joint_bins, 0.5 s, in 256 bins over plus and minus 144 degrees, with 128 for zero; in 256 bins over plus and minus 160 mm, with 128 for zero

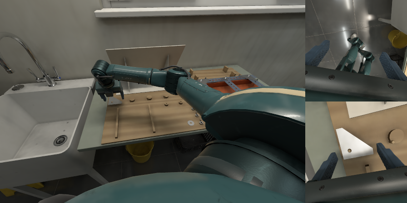R joints 72 27 -72 72 -124 88 71, 610 -195 57, 25 -14 -96, -49 -87 0, 86. L joints 170 86 -135 126 -65 115 -98, 278 366 289, 1 0 -100, 62 -78 1, 110. Torso joints 424. Base. Head -39 43. Camera 94 -52 487, 57 -46 -68, -63 -78 0

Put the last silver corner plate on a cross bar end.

126 128 127 127 127 126 129 199 128 128 128 128 128 128 128 255 128 128 128 128 128 128
